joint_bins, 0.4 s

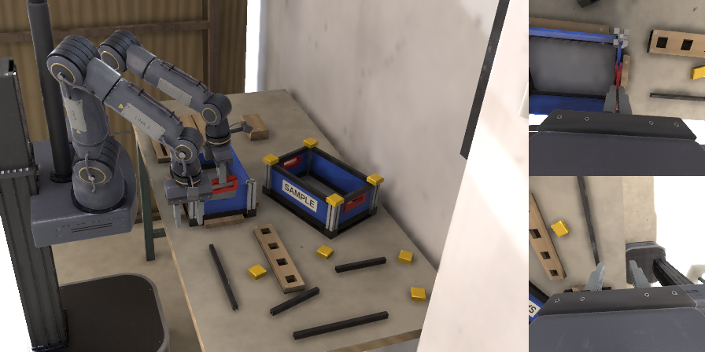R joints 18 -5 -20 120 -21 54 63, 260 -423 146, 0 1 -100, -100 0 0, 45. L joints -70 67 -33 66 16 66 43, 402 -226 129, 8 0 -100, -1 -100 0, 3. Torso joints 504. Base. Camera 6 -1636 1086, 29 79 -54, 95 -32 4

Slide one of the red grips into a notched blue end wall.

128 128 128 128 128 128 128 104 139 135 134 119 132 135 123 0 128 128 128 128
